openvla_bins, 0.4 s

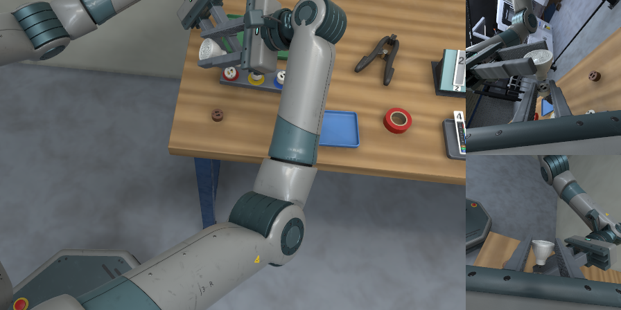R -52 -214 833, -73 0 68, 9 -99 9, 48. L 1 -211 881, 48 87 -13, -57 42 71, 27. Camera 845, 3 -45 -89

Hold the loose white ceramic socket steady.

129 128 129 128 128 128 79 128 129 128 128 128 128 35
